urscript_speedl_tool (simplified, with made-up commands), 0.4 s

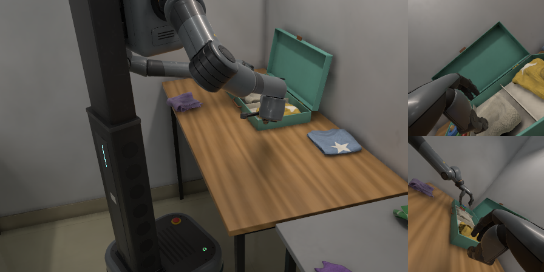R 193 616 1241, 8 87 49, 11 -50 86, 21, tips 17 28 123, 25 66 124, 6 65 125, -14 68 121. L 154 617 1615, 49 87 12, -84 50 -21, 53, tips 17 -12 124, 27 -81 125, 6 -82 125, -16 -81 121. Base. Camera 725, -3 48 88, 100 5 0

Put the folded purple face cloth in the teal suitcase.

right: speedl(in_tool([0.000, 0.000, 0.000, 0.00, 0.00, 0.00]), a=5)
right: rq_move(198)
right: set_thumb([0.000, 0.000, 0.000])
right: set_index([0.000, 0.000, 0.000])
right: set_middle([0.000, 0.000, 0.000])
right: set_ring([0.000, 0.000, 0.000])
left: speedl(in_tool([-0.005, 0.020, -0.020, 0.02, 0.01, -0.01]), a=5)
left: rq_move(87)
left: set_thumb([0.000, 0.016, 0.000])
left: set_index([0.001, -0.018, 0.000])
left: set_middle([0.000, -0.014, 0.000])
left: set_ring([-0.002, -0.017, 0.000])
set_base([0.000, 0.000, 0.000])
